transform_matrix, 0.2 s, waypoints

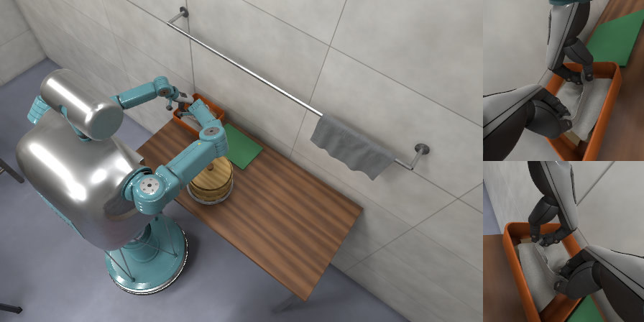R 559 16 55, -10 -4 -99, 89 44 -11, 0, tips 16 41 123, 22 53 125, 4 50 124. L 555 118 55, -9 4 -100, -89 44 10, 0, tips 15 -43 123, 21 -55 125, 4 -54 123. Base. Camera -142 -664 1372, 43 26 -87, 61 -79 6
right matrix: -0.438 0.894 -0.096 0.559 0.899 0.436 -0.044 0.016 0.003 -0.105 -0.994 0.055; gripper: 0.000; thumb: 0.016 0.041 0.123; index: 0.022 0.053 0.125; middle: 0.004 0.050 0.124
left matrix: -0.442 -0.893 -0.090 0.555 -0.897 0.440 0.041 0.118 0.003 0.099 -0.995 0.055; gripper: 0.000; thumb: 0.015 -0.043 0.123; index: 0.021 -0.055 0.125; middle: 0.004 -0.054 0.123
base: 0.000 0.000 0.000

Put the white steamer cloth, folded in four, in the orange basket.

right matrix: -0.438 0.893 -0.107 0.557 0.899 0.434 -0.055 0.016 -0.003 -0.120 -0.993 0.051; thumb: 0.017 0.057 0.117; index: 0.020 0.040 0.120; middle: 0.004 0.046 0.122
left matrix: -0.441 -0.891 -0.107 0.552 -0.897 0.438 0.053 0.119 0.000 0.119 -0.993 0.051; thumb: 0.017 -0.057 0.117; index: 0.021 -0.042 0.120; middle: 0.004 -0.052 0.122
